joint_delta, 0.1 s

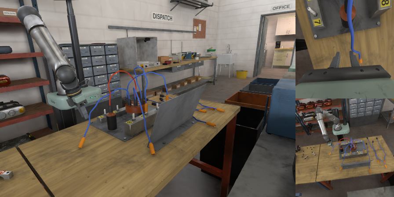R joints 55 36 40 121 -15 34 -92, 446 -106 123, 3 24 -97, 100 -9 1, 30. Torso joints 590. Base. Camera 1250 -479 444, -66 69 -29, 73 68 -5

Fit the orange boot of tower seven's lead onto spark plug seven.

R458518448436435522493500 B500500500
